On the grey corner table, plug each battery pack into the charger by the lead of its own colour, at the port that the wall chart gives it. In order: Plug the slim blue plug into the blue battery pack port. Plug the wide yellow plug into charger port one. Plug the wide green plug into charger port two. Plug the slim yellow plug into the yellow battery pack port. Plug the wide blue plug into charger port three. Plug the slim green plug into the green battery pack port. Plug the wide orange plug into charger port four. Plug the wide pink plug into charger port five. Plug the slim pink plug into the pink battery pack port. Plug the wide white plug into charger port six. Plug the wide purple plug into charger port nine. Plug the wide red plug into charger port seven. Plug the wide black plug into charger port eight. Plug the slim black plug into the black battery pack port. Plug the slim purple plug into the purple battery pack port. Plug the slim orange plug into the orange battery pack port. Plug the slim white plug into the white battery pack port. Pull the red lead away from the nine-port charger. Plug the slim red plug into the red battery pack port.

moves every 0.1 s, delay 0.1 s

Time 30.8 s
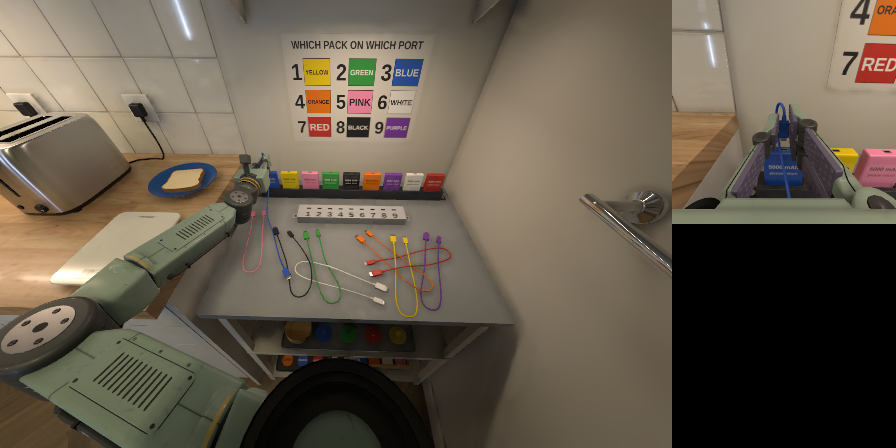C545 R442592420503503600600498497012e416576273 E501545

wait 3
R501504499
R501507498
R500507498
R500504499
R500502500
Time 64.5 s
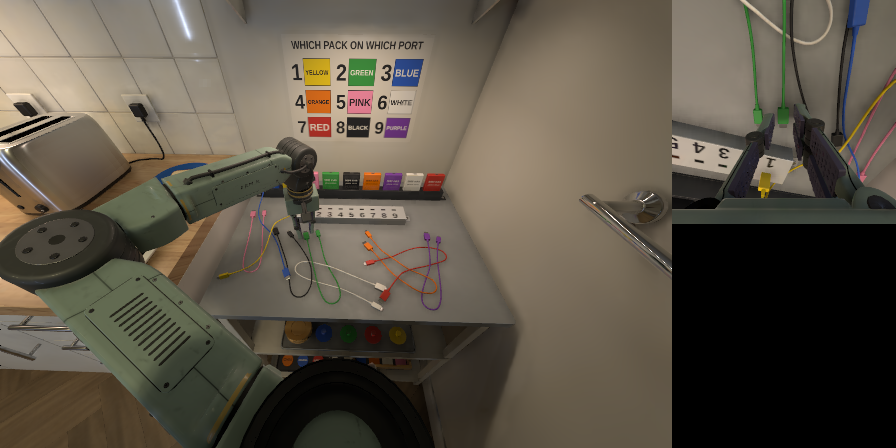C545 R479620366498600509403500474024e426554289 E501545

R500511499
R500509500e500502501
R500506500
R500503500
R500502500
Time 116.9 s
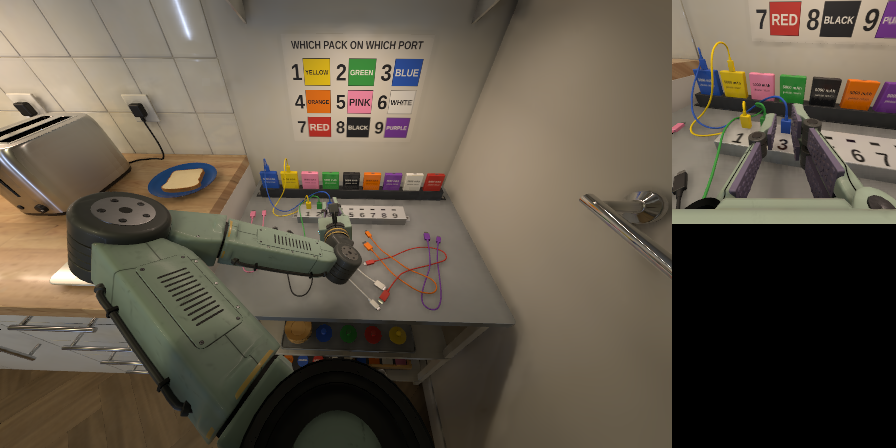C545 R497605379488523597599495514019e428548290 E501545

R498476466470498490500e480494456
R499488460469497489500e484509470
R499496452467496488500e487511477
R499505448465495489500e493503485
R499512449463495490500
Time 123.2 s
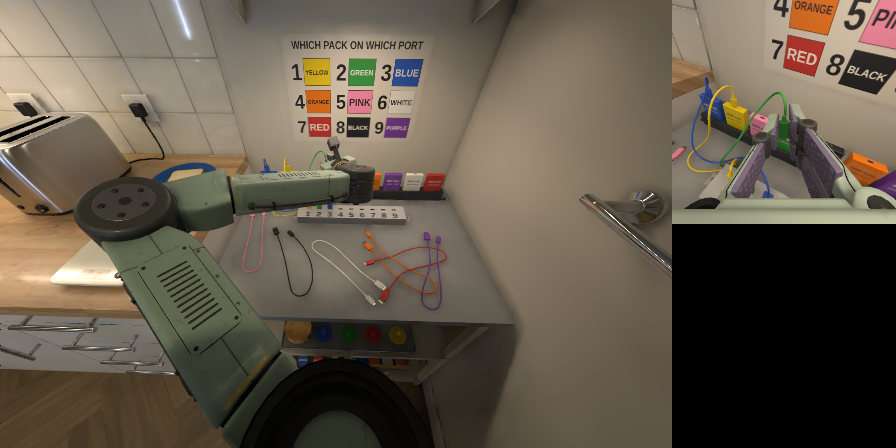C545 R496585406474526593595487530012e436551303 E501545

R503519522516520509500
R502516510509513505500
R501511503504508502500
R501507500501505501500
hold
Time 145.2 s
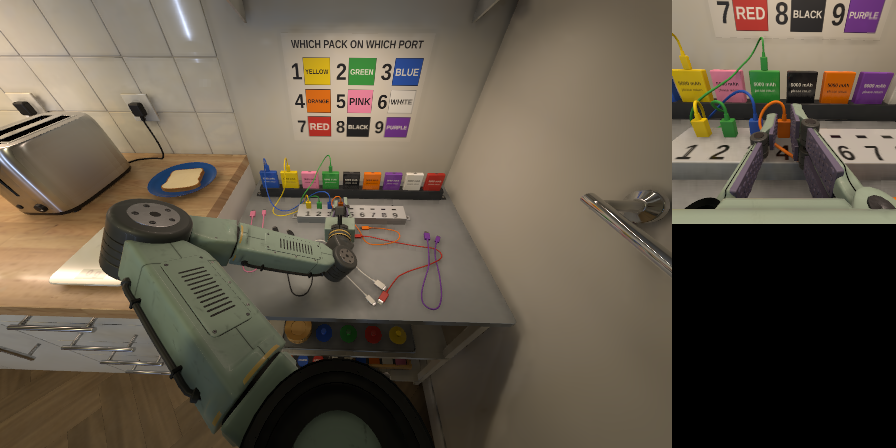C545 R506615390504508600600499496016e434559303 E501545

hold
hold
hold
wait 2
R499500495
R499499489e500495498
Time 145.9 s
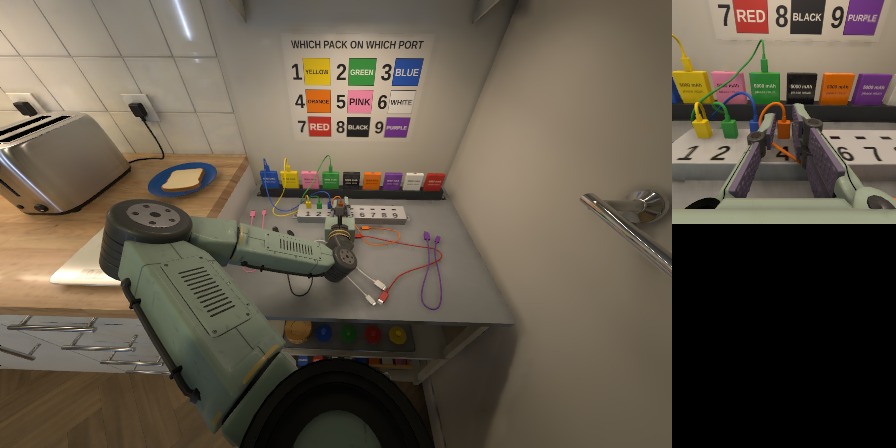C545 R506615390504507600600499496021e434559303 E501545

R496494478e494490490
R492488472499499499503e488488481
R482476475494498489503e472490456
R473466482489497478500e469483438
R468465488485494468500e467490428
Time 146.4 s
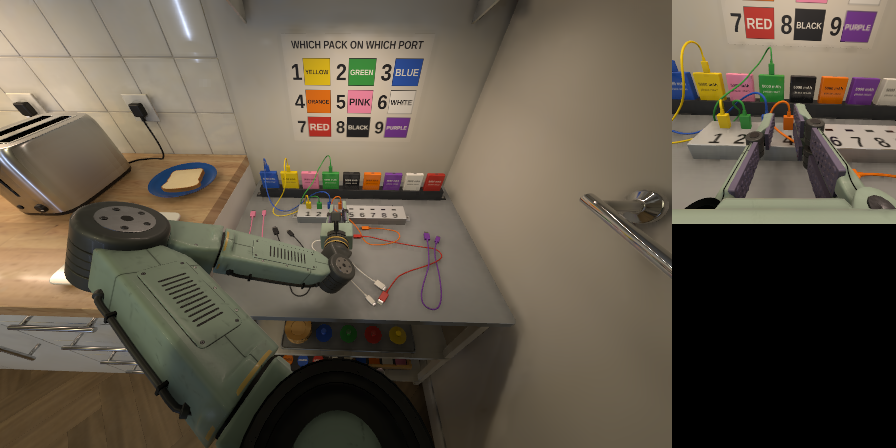C545 R503610380503511599600494498024e429555294 E501545

R468472490482491463500e475492432
R466480491481488460500
R464484491481486460500
R462491490481483461500e492498453
R459497490480480463500e495500461
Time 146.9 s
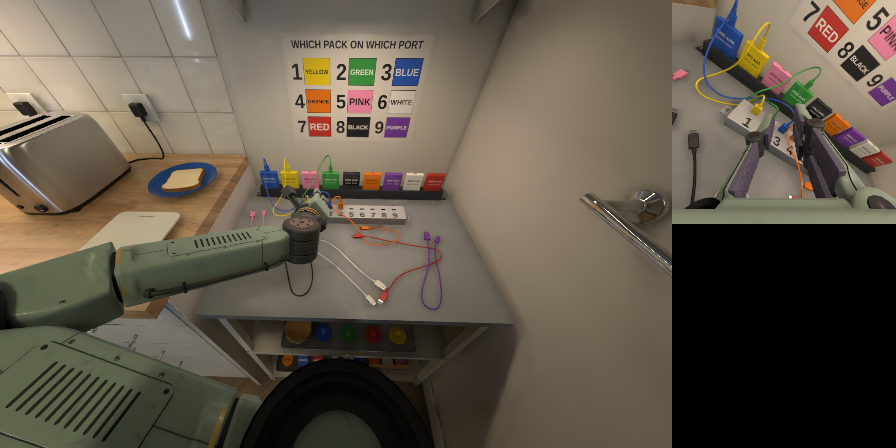C545 R483596374503542591569434529024e417548257 E501545

R459502493480478465500e499496473
R457502498480475466500e498504486
R458502503480473468500e496511499
R458504507480471469500e498507509
R460506511480469472500e502498520
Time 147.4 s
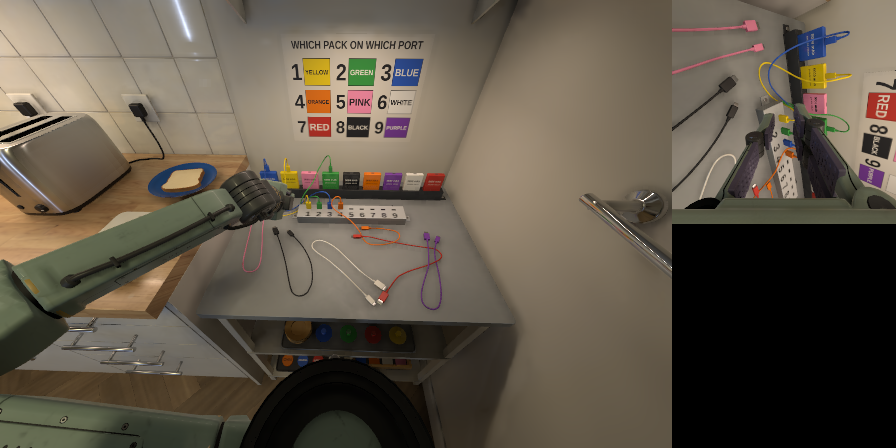C545 R462596372502570572503428570024e416551251 E501545

R461509514480467474500e503497527
R463513518481466477500e505498534
R465515521481464479500e508497541
R469516525480462482500e513496550
R474516528480461484500e518497556
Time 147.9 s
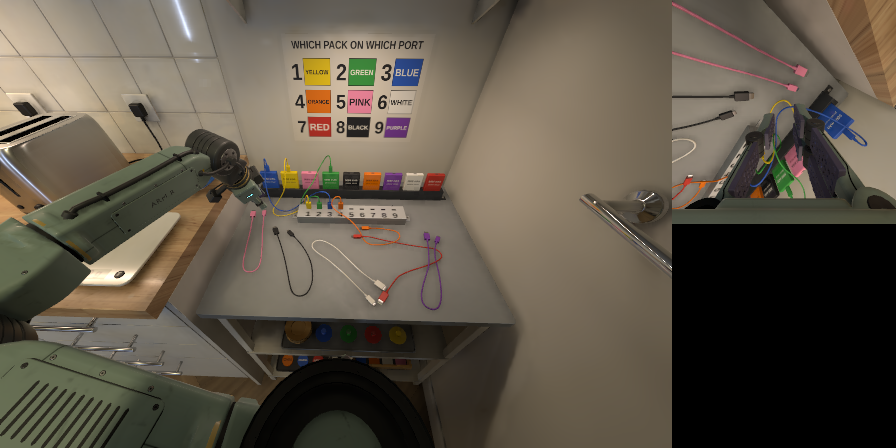C545 R443602381502590544434468568024e419550269 E501545

R479517531481460487500e523501560
R482517532482460490500e528505563
R488514526484465494500e529505555
R492511517488472497500
R495508508492481499500
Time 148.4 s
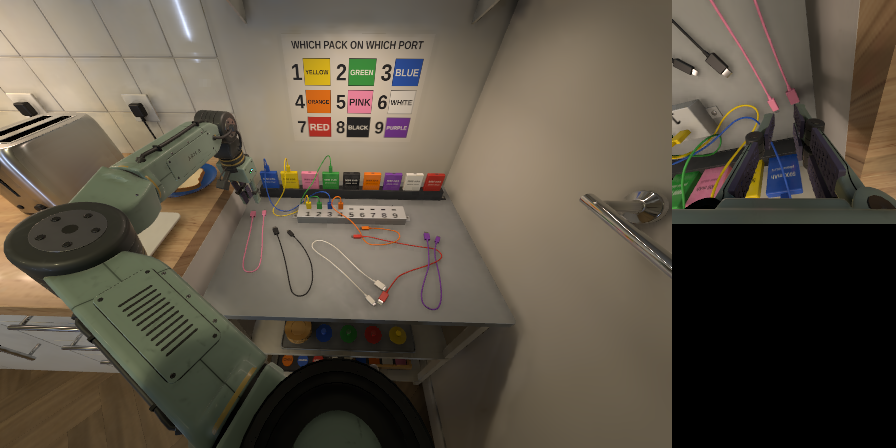C545 R434610395502599515401500517024e432552297 E501545

R495507503495489500500
R496505501498495501500
R497503501
hold
hold
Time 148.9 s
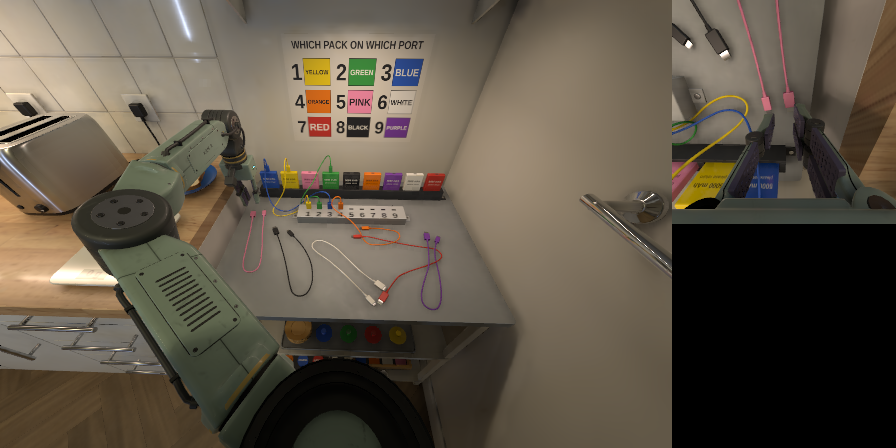C545 R432613397501600509400500502024e434554301 E501545

hold
hold
R499507494500495502500
R498515489500491504500
R497519486499489505500
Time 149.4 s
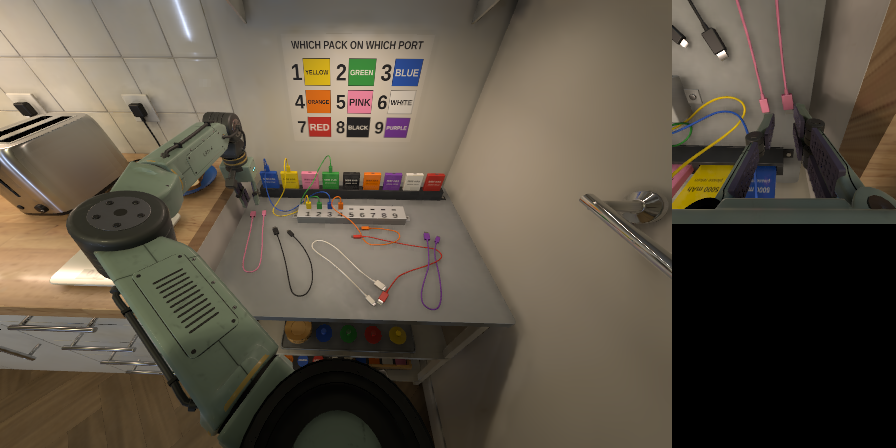C545 R431615395498600509400498498024e433553300 E501545

R497519487499489504500e495497491
R498516492500493502500
R498514497
R499511500
R499509500
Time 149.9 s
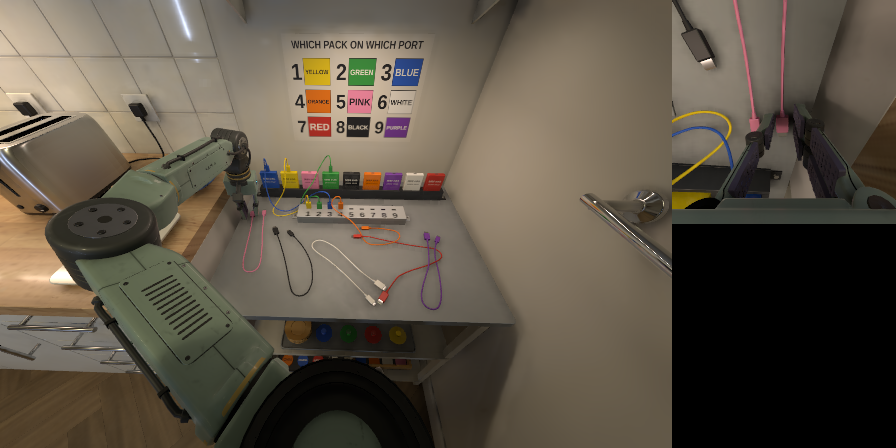C545 R430623391492599508401494486024e430554296 E501545

R500506500
R500504500
R500502500
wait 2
R500502500500500501476
hold
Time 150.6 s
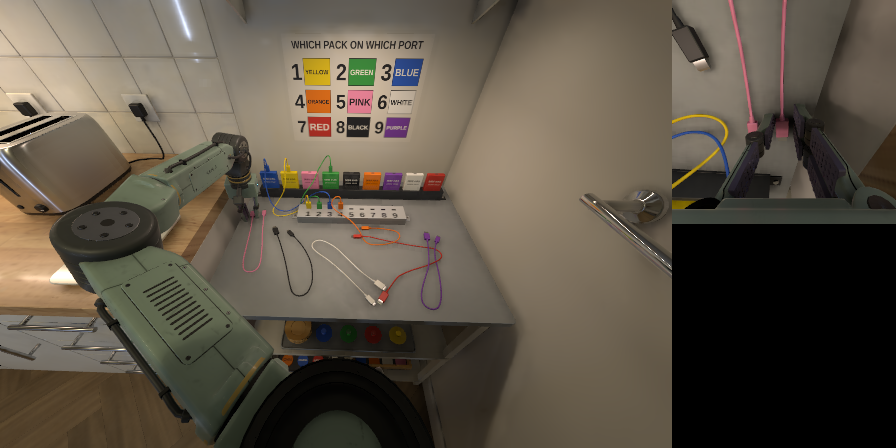C545 R430625391493599508401494486024e430555296 E501545

hold
hold
hold
hold
hold
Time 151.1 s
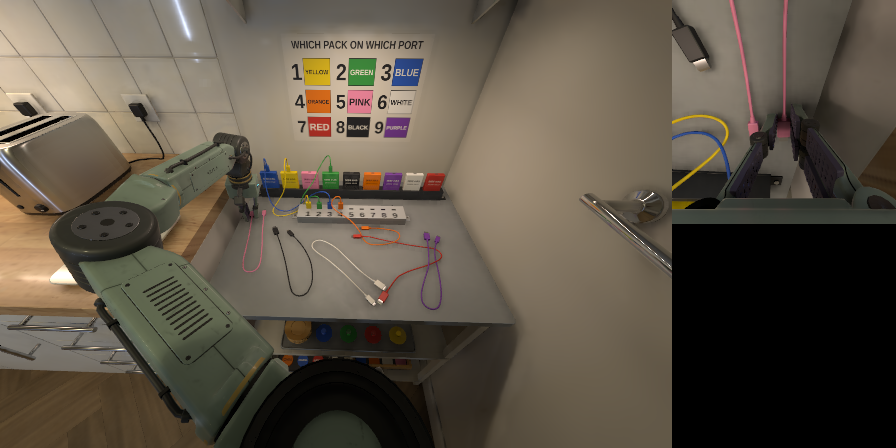C545 R430625391492599508401493486016e430555296 E501545

hold
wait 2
R500497500
R502490499
R507479497501504500500
R512471493503510500500e497481486
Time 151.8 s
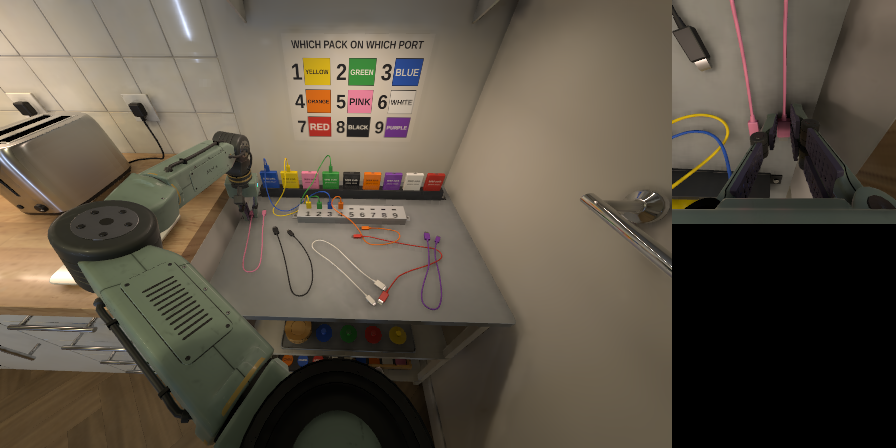C545 R431622391492599508401493486016e430553295 E501545

R517470484507522502500e488479468
R519473475511534505500e476493452
R522478472514540508500
R526481473514541509500
R533485477514540512500
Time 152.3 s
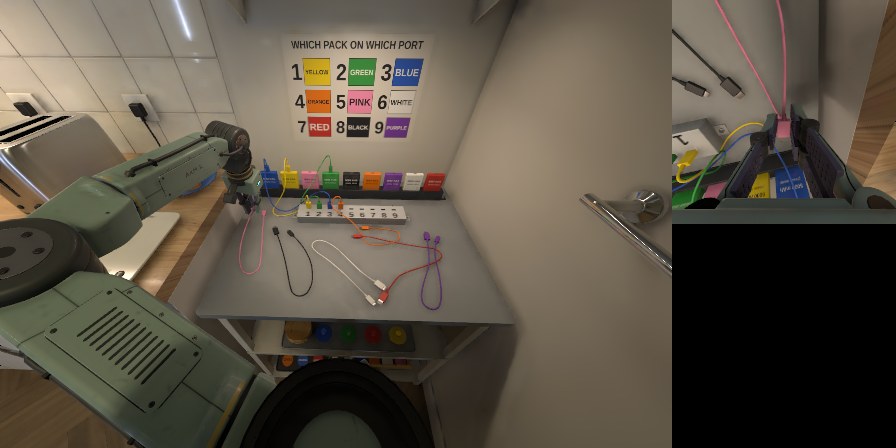C545 R441609381492595529408482534016e421548273 E501545

R538487481514539514500e490499462
R543490484514537516500e495497472
R545491487514536518500e498495479
R548493491514534520500
R549495494515533522500e497507497
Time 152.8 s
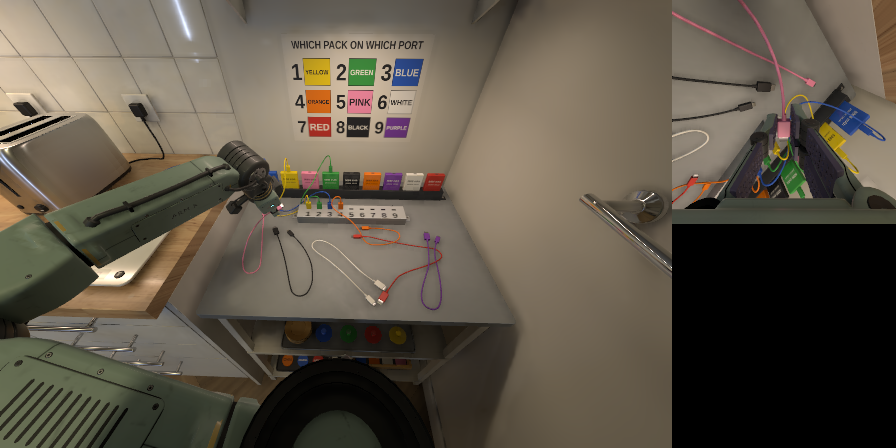C545 R459603372495584554449451571016e418547261 E501545

R549497497515531523500e497516508
R550498500515530525500
R549498503515528528500
R548499505516526529500
R546499508516525530500e511500537
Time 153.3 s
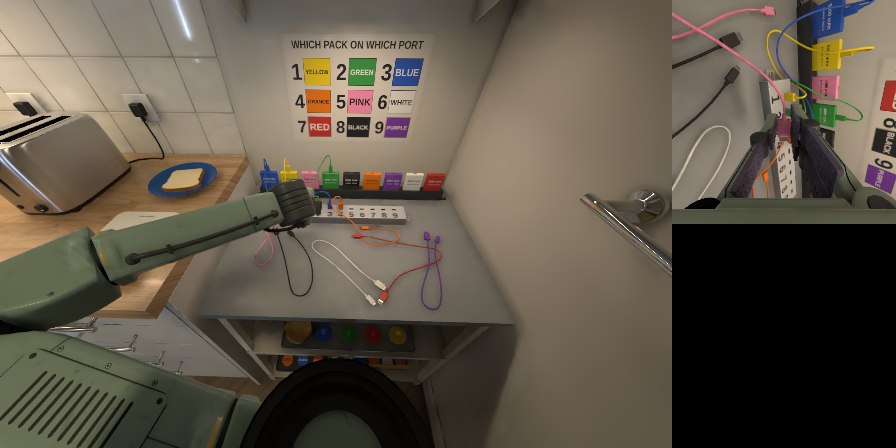C545 R486601371498563578524425561016e419548269 E501545

R544499512517524532500e512509542
R541500515518521535500e517505547
R537502518518519536500e523501548
R532506521518517538500e523510547
R527510524518515538500e525512545
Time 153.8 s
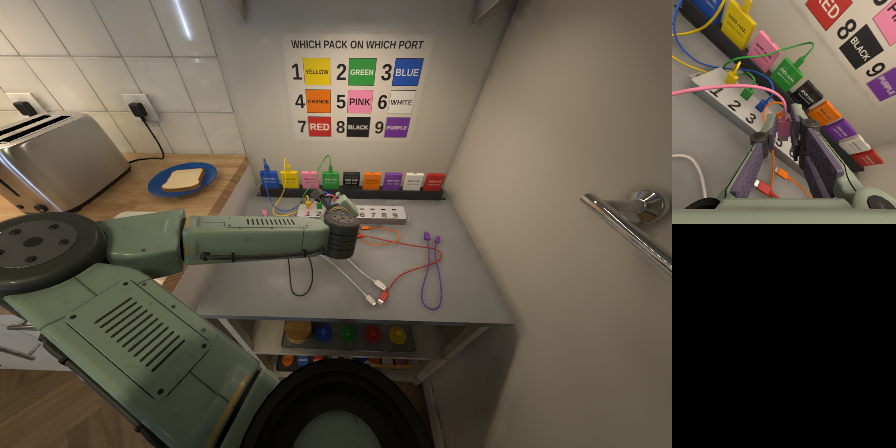C545 R507602379501536593582446519016e429551292 E501545

R519515526518512537500
R512516525517509534500
R505515517511505523500
R502512509505502511500
R500508504502500504500
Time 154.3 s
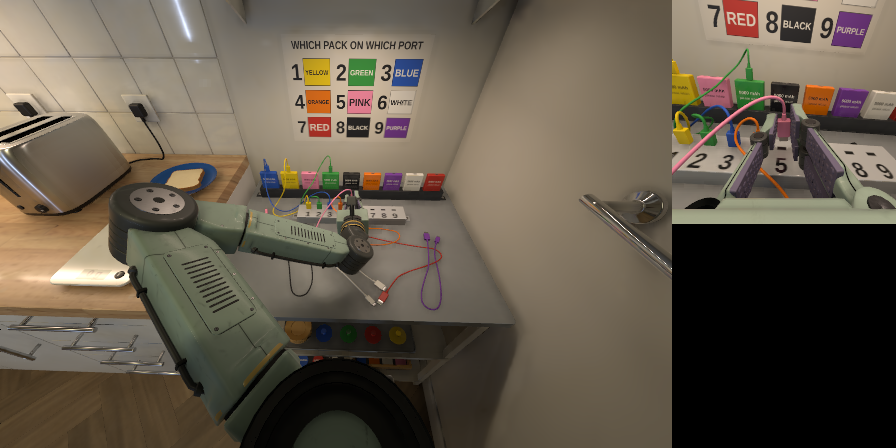C545 R515609389504512599600494497016e438554306 E501545

R499505501
hold
hold
R500500500
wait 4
R501503500500501500500
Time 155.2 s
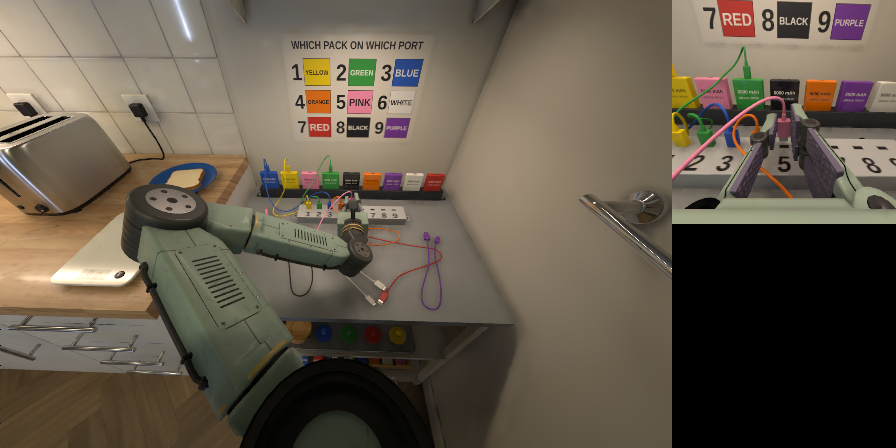C545 R515611390504510599600498497016e440556308 E501545

R501506500500501501500
R500507500500501501500
R500505500
R500505500
R500506500
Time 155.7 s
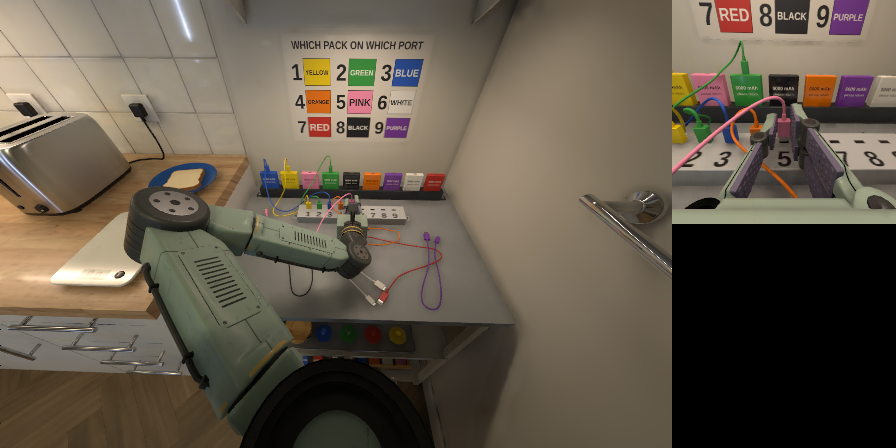C545 R515614390505510599600499495016e439557308 E501545

R500509500
R500512500
R500514500
R500517501
hold
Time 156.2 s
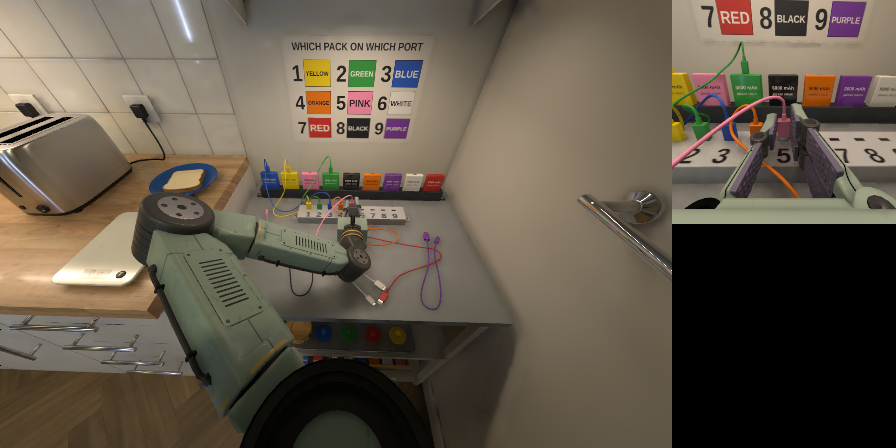C545 R515615390505507600600499495016e440561310 E501545

R499512501
hold
R499511501
R500507501
R500503501
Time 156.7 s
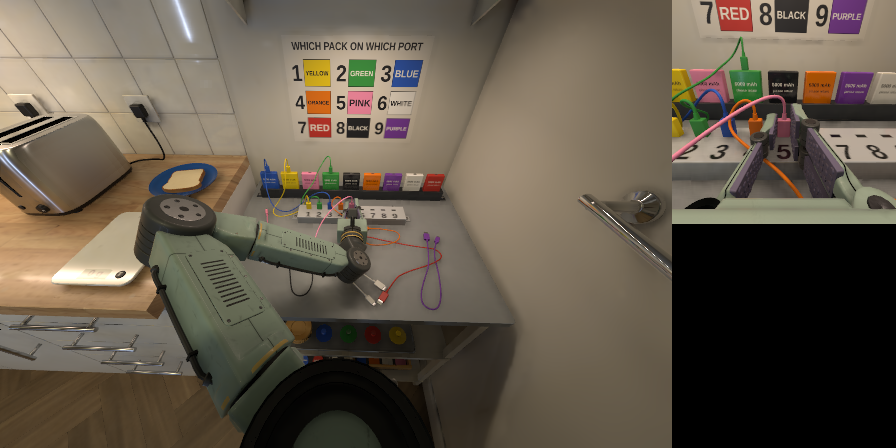C545 R515616390505508600600499495016e440562310 E501545

R500500501
R499499500
hold
R500499500
hold
hold
